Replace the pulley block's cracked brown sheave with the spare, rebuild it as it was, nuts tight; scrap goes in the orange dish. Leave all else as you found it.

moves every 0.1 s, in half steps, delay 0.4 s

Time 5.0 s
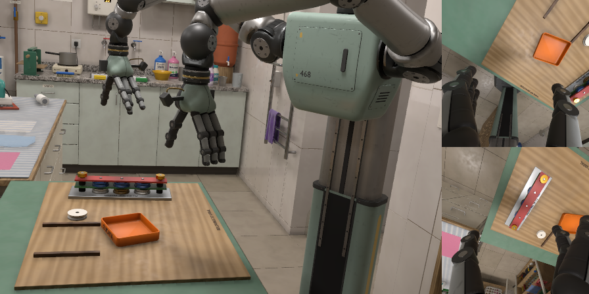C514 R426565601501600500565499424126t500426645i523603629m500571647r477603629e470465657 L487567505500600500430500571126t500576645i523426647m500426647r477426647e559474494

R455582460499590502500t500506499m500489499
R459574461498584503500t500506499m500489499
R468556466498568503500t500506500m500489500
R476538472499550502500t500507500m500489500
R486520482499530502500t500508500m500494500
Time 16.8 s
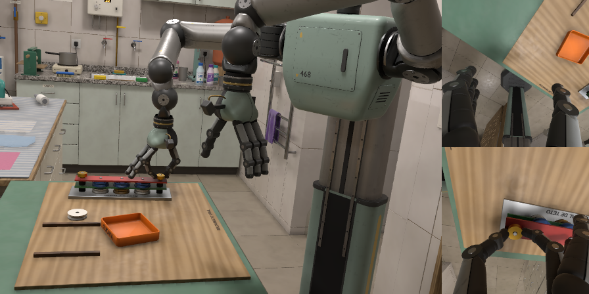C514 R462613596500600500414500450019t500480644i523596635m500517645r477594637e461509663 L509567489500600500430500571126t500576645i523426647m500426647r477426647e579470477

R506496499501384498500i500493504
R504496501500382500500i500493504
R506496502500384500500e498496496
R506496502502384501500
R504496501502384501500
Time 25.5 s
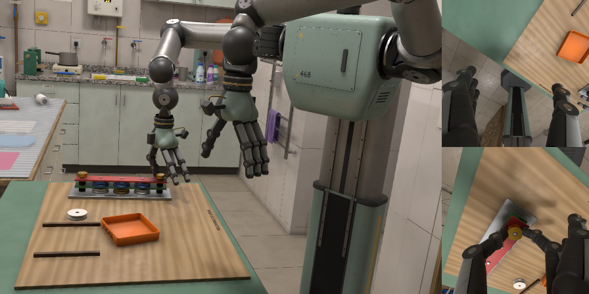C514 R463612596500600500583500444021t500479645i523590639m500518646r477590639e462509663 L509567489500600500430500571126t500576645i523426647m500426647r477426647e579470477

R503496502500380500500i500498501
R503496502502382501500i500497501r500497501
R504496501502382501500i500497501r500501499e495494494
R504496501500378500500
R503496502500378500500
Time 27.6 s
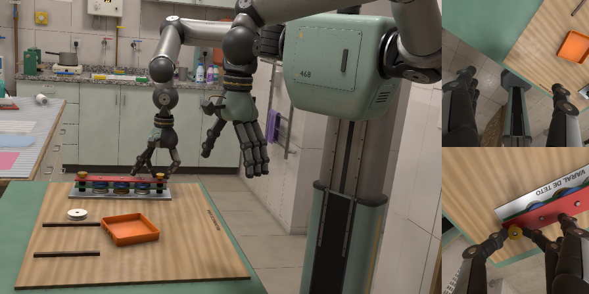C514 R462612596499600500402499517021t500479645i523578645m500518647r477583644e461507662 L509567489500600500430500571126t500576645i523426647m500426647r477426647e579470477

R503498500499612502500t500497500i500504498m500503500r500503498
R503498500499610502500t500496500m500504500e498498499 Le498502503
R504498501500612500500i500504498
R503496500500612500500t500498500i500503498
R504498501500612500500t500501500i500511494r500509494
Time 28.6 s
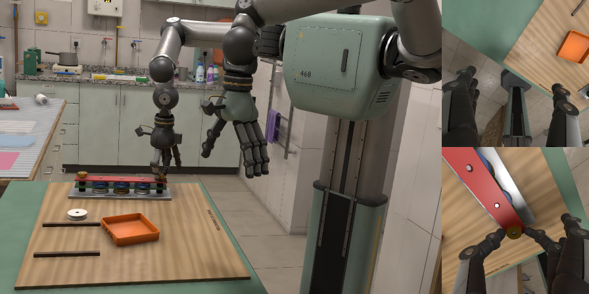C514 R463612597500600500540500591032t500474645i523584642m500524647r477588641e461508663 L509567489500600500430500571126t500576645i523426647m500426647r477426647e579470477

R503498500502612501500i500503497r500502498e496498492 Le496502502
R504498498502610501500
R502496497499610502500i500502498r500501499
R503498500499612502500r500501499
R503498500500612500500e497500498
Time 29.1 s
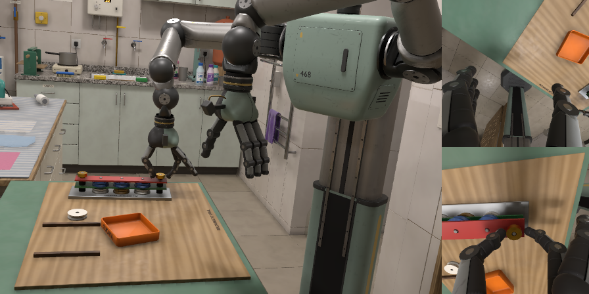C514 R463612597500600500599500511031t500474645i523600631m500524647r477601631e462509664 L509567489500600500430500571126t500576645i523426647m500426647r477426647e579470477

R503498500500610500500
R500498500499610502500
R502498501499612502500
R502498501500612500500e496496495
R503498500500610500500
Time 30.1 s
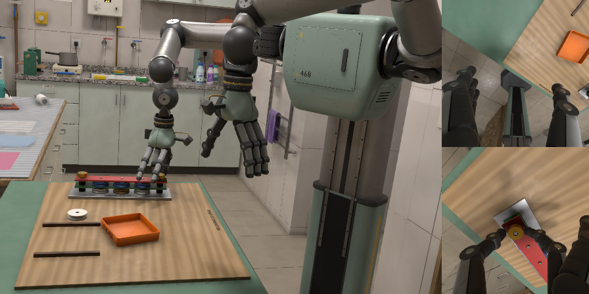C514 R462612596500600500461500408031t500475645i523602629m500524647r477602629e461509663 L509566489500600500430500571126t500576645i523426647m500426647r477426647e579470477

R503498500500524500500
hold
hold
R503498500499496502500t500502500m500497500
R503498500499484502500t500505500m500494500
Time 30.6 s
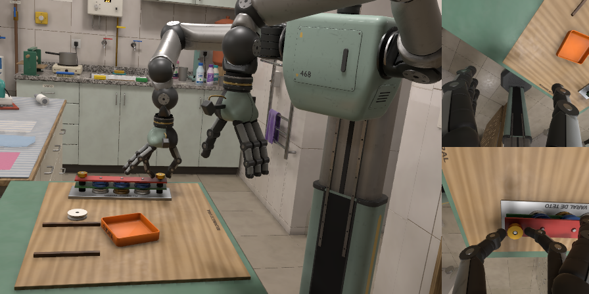C514 R462612597500600501404500473031t500475645i523602629m500524647r477602629e462511664 L509567489500600500430500571126t500576645i523426647m500426647r477426647e579470477

R506498499500444500500t500505500e496494492
R504498498500404500500t500505500m500494500
R504498498500384500500t500505500m500499500
R504498501501382498500t500503499i500500501m500494498
R504498501501382498500t500507497i500498502m500488495r500496504e494492491
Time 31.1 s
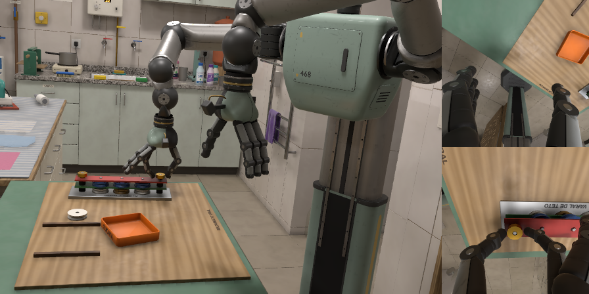C514 R462612596499600500405499470028t500476645i523602629m500522647r477602629e462511664 L509567489500600500430500571126t500576645i523426647m500426647r477426647e579470477

R503498500500380500500t500511496i500494505m500481493r500494505
R503498500500380500500t500511496i500494505m500482493r500494505
R504496501500380500500i500494505r500494505
R504496501500380500500i500494505r500494505
R504498501500380500500i500493505r500493505e496494495
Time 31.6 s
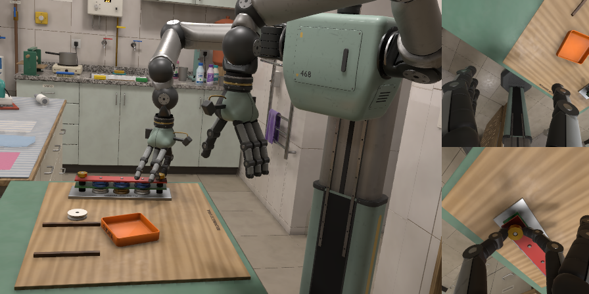C514 R463612596500600500475500403022t500479645i523602629m500519647r477602630e461510663 L509567489500600500430500571126t500576645i523426647m500426647r477426647e579470477

R504496501500380500500i500493505
R504496501500380500500i500493504
R504498501500380500500i500493504r500495503
R504496501500380500500i500493504r500495503e496494495
R504496501500380500500i500493504r500495503
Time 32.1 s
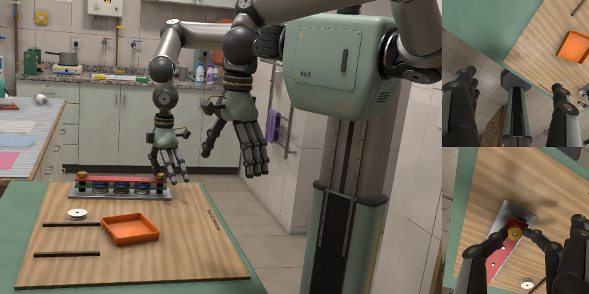C514 R463612596500600500576500435021t500479645i523593637m500518647r477593637e461509663 L509567489500600500430500571126t500576645i523426647m500426647r477426647e579470477

R504498501500380500500
R504498501500382500500i500496502r500497502
R504496501500380500500e496494495
R504496501500380500500
R506498499500380500500i500498500m500484494r500500499
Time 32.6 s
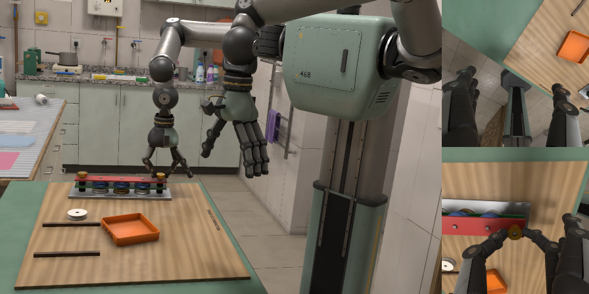C514 R462612597500600500591500541021t500479645i523583643m500517647r477585642e461508663 L509567489500600500430500571126t500576645i523426647m500426647r477426647e579470477

R504498501500380500500
R504496501500380500500e496496492
R504496501502380501500t500512496r500497501
R504498501502380501500r500495502
R504498501501382498500
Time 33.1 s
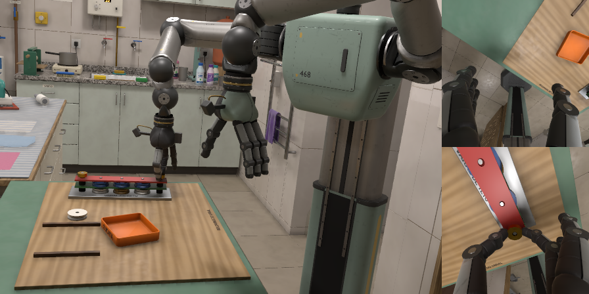C514 R462612597500600500504500600021t500479645i523579645m500518647r477583644e461508663 L509567489500600500430500571126t500576645i523426647m500426647r477426647e579470477

R504496501501390498500e500492493
R504498501500428500500
hold
R506496502500496500500
hold
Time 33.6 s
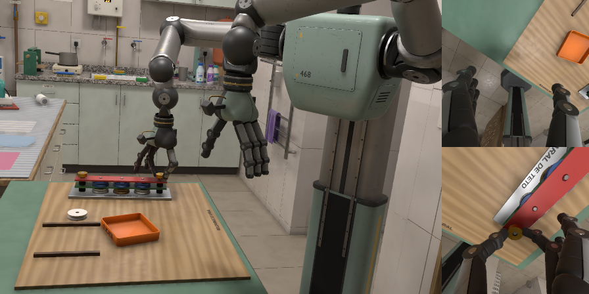C514 R462612596500600500412499547021t500479645i523578645m500518647r477579644e461507662 L509567489500600500430500571126t500576645i523426647m500426647r477426647e579470477

R503498502t500508497m500487495
R503498502500502500500t500502499m500495498
R503498502500512500500t500499500m500500499
R503498502500550500500m500501500
R503498502500590500500t500499500
R504498501500606500500t500499500m500501500
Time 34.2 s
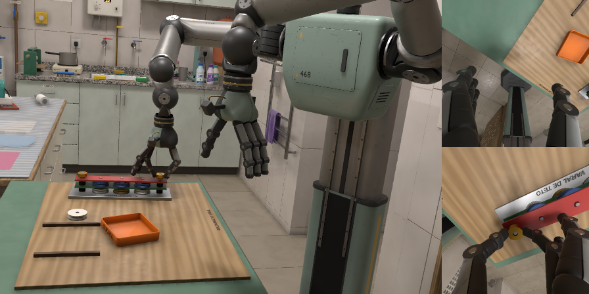C514 R462612596500600500401500517021t500480645i523578645m500518647r477578645e461506662 L509567489500600500430500571126t500576645i523426647m500426647r477426647e579470477

R503498500500610500500t500497500i500503499m500503500r500503499e496500495
R503498500500612500500t500496500m500504500
R503498500499612502500t500496500
R504498501500612503500t500498500i500508496m500502500r500508496
R504496501500612500500t500500499i500513492r500514492e496500495
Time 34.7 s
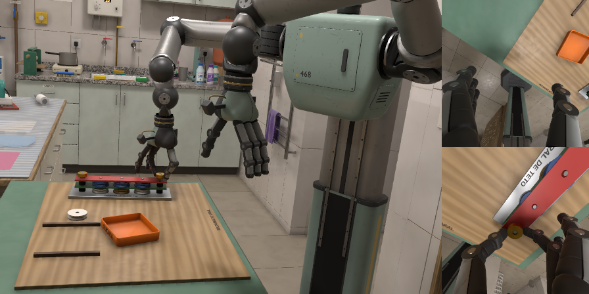C514 R463612597500600500426500567025t500477645i523578645m500521647r477578645e461507663 L509566489500600500430500571126t500576645i523426647m500426647r477426647e579470477

R503496500500610500500t500501500i500514492m500499500r500515491
R503498500500610500500i500513491r500513491
R504500501500610500500i500510493r500509493
R503498500499610502500i500507494e496498495
R503498500500610500500r500503497
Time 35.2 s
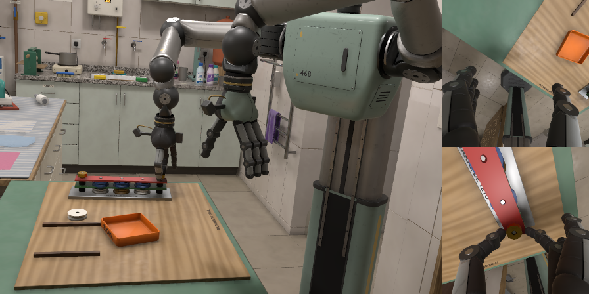C514 R463612597500600500521500598033t500474645i523586641m500524647r477587641e461508663 L509567489500600500430500571126t500576645i523426647m500426647r477426647e579470477

R504496498500612500500r500502498
R503498500500612500500r500502498
R503498500500612500500i500501499r500504497
R503498500500610500500
R501498498500610500500r500502498e494496491
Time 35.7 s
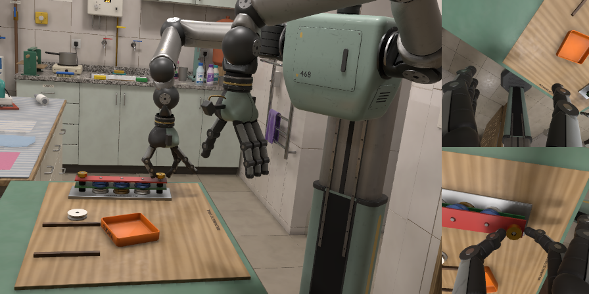C514 R463612596500600500595500532031t500475645i523601631m500523647r477601631e461508663 L509567489500600500430500571126t500576645i523426647m500426647r477426647e579470477

R501498498500612500500
R501496498499612502500
R504498501500612500500
R503498500500612500500
R500498500500610500500
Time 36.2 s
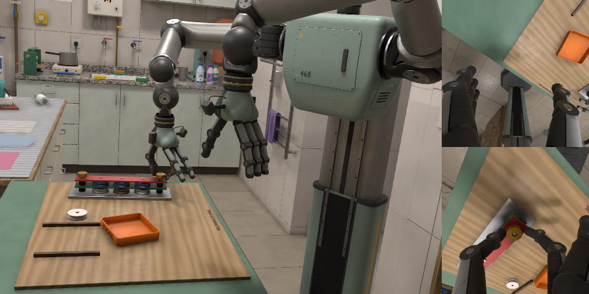C514 R463612596500600500575500434031t500475645i523602629m500523647r477603629e461509663 L509567489500600500430500571126t500576645i523426647m500426647r477426647e579470477

R502498501500610500500e498500493
R503498500502610501500
R503498500500612503500
R502498501499612502500
R503498502498604499500e500500500
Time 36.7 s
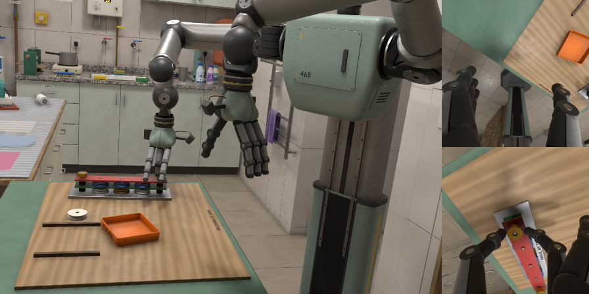C514 R462612596500600500481500402031t500475645i523602629m500523647r477602629e462510664 L509566489500600500430500571126t500576645i523426647m500426647r477426647e579470477

R502498501500564500500
R503498500
R504498501500504500500
hold
R503498500
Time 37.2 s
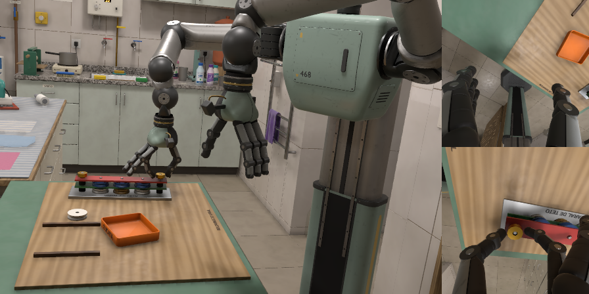C514 R462612596500600500406500465031t500475645i523602629m500523647r477602629e462510664 L509567489500600500430500571126t500576645i523426647m500426647r477426647e579470477

R503498500500498500500t500502500m500497500
R503498500500496500500t500506500m500494500
R503498500500486500500m500494500
R503498500500446500500t500506500m500494500
R503498500500404500500t500502499m500496498
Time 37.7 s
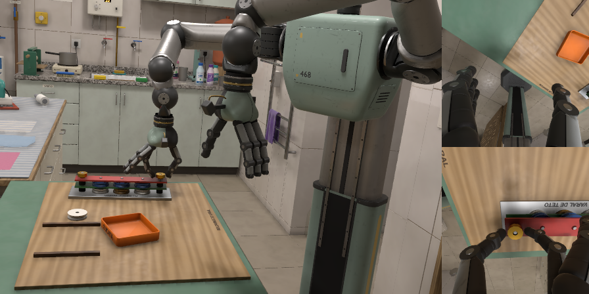C514 R462612596500600500403500475031t500475645i523602629m500523647r477602629e462510664 L509567489500600500430500571126t500576645i523426647m500426647r477426647e579470477

R503498500500384500500t500505498i500498502m500490496r500497502e496494495
R504496498500380500500t500509496i500495504m500484493r500494505
R506496499500380500500t500511496i500494505m500483493r500494505
R506496499500380500500t500511496i500494505m500483494r500494505
R504496501500378500500i500494505r500494505e496492495
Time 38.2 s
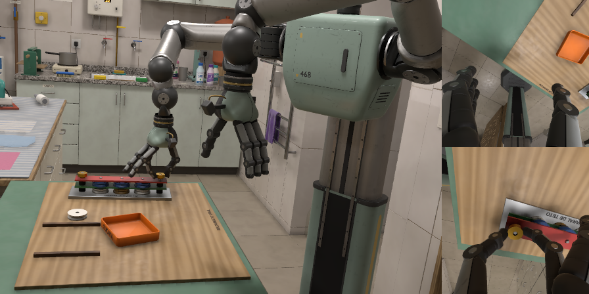C514 R462612596500600500420500440023t500479646i523602629m500519648r477602629e462510664 L509567489500600500430500571126t500576645i523426647m500426647r477426647e579470477

R506496499500380500500i500493505r500493505
R506496499500380500500i500493504r500493504
R506496502500380500500i500493504r500493504
R506496502500380500500i500493504r500493504
R504496501500380500500i500493504r500493504
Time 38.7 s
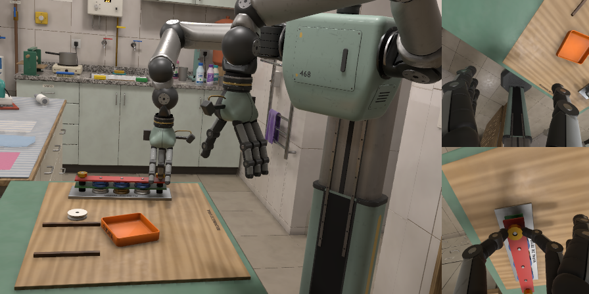C514 R462612596500600500520500402021t500479645i523595635m500518647r477595636e461509663 L509567489500600500430500571126t500576645i523426647m500426647r477426647e579470477

R504496501500380500500i500493504r500493504e496494495
R506496502500380500500i500494503r500494503
R504496501500382500500i500495503
R503496502500380500500
R503496502500380500500e498494493
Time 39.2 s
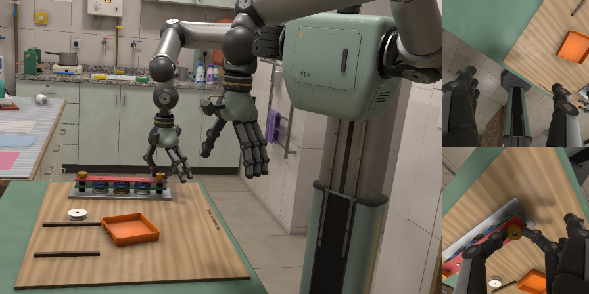C514 R463612596500600500597500475021t500479645i523585641m500517647r477584642e462509663 L509567489500600500430500571126t500576645i523426647m500426647r477426647e579470477

R504496501502380501500
R504496501502382501500
R504496501500380500500
R504496501500380500500e496496495
R504496501500380500500
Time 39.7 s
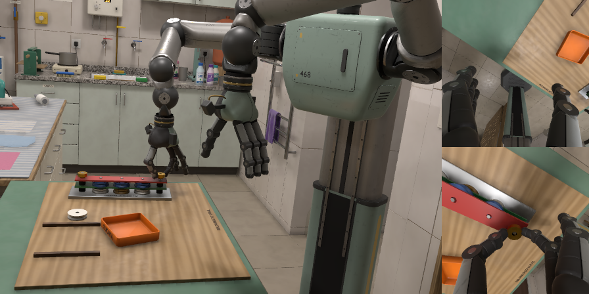C514 R463612597500600500565500576021t500478645i523579645m500517647r477579645e462508663 L509566489500600500430500571126t500576645i523426647m500426647r477426647e579470477

R503496500500380500500
R504496501501380498500e499496494
R504496501500380500500
R504498501500388500500
R504496501500430500500
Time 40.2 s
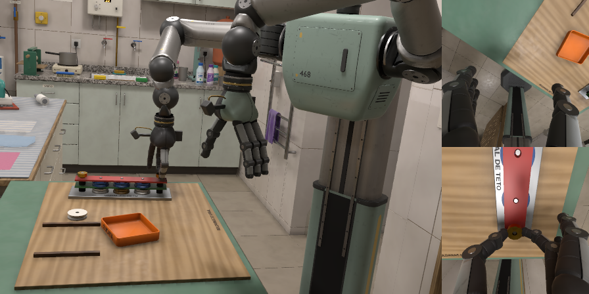C514 R462612597499600500460500592021t500479645i523578645m500517647r477579645e461507663 L509567489500600500430500571126t500576645i523426647m500426647r477426647e579470477

R504496501
R504498501500496500500
hold
R504496501t500508497m500487495r500499500
R504496501500504500500t500503499m500496499
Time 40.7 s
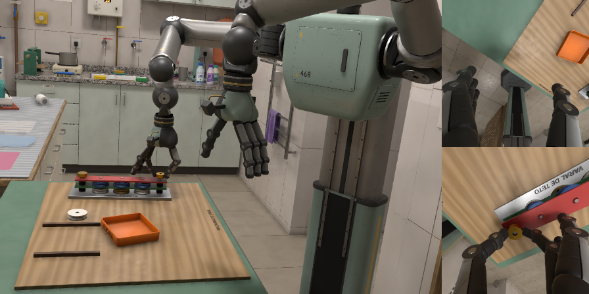C514 R462612596500600500402500519021t500479645i523578645m500518647r477579645e461507663 L509567489500600500430500571126t500576645i523426647m500426647r477426647e579470477

R504496501500512500500t500499500m500501500r500501500e496492492 Le496502502
R503498502500550500500r500501500
R503498502500590500500t500499500
R503498502500608500500t500499500m500500499
R503498500500610500500t500497500m500502500
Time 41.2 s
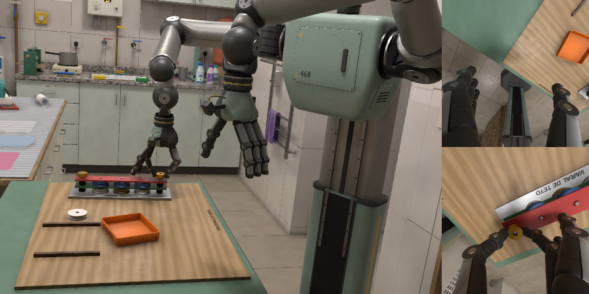C514 R462612596500600500402500519022t500479645i523578645m500519647r477578645e461507663 L509567489500600500430500571126t500576645i523426647m500426647r477426647e579470477

R503498500500612500500t500496500m500503500
R503498500500612500500m500503500e496500495
R503498500499612502500t500498500i500511494m500503500r500510494
R504498501499612502500t500501500i500517490r500514492
R504498501500612500500t500501500i500518489m500501500r500515491
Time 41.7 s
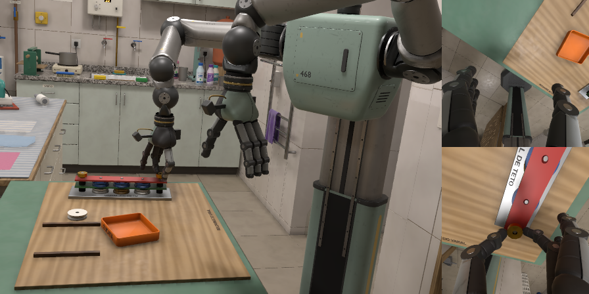C514 R462611597500600500450500586027t500476645i523578645m500521647r477579645e461507663 L509566489500600500430500571126t500576645i523426647m500426647r477426647e579470477

R504498501500612500500i500513491r500515490e494498491
R504498498500610500500i500509493r500511492
R504496498500612500500i500506495
R503498500500612500500
R503498500500612500500r500502498
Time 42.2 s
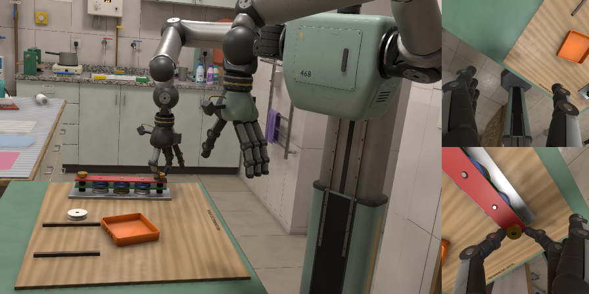C514 R463611597500600500550500587032t500475645i523595636m500524647r477593637e462508664 L509567489500600500430500571126t500576645i523426647m500426647r477426647e579470477

R503498500500612500500i500501499e496500495
R503498500500610500500
R501498498500610500500
R503498500502612501500
R503498500502612501500i500502498e495498494
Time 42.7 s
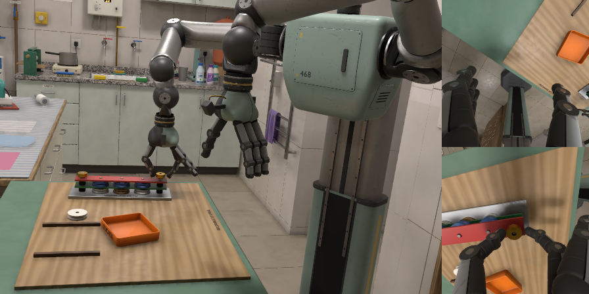C514 R463611596500600500600500500032t500475645i523602630m500524647r477601631e462509664 L509566489500600500430500571126t500576645i523426647m500426647r477426647e579470477

R501498498499612502500
R501496498499614502500r500503497
R502498501500612500500
R502498501500610500500
R503498500499602502500e498500496
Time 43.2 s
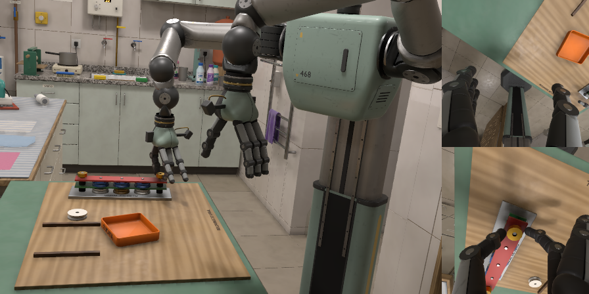C514 R463612596500600501551501414032t500475645i523601631m500524647r477601631e461509663 L509566489500600500430500571126t500576645i523426647m500426647r477426647e579470477

R503498500500564500500
R503498500500524500500
hold
hold
R503496500500496500500t500502500i500502498m500497500r500502498
